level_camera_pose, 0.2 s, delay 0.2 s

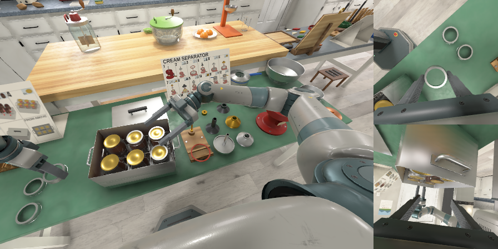R -121 441 304, -77 26 -59, 61 0 -79, 100. L -493 526 180, 0 100 0, -97 0 23, 73. Base. Camera 652, 0 79 61, 100 0 0
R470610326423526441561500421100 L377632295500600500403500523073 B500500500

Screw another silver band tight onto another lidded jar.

L399615311500600500405500468063
